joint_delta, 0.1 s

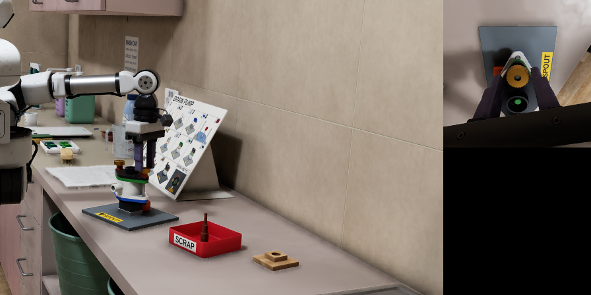R joints -81 112 76 108 65 96 31, 650 163 1069, 1 0 -100, -88 -47 -1, 38. Torso joints 615. Base. Camera -60 -1390 1434, 51 84 -18, 86 -51 6

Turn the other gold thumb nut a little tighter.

R501504496495494505309500
